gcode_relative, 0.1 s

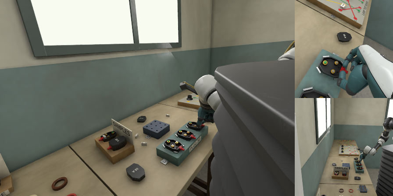R 120 -456 53, 24 -4 -97, -51 -86 -9, 4, tips 19 33 106, 19 59 109, 6 45 65, -10 42 57, -21 41 52. Base. Camera 186 134 375, 26 -92 -30, -97 -24 -9

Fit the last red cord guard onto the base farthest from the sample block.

G91 G1 X-0.5 Y0.1 Z-0.5 A0.0 B0.0 C0.0 S0.0
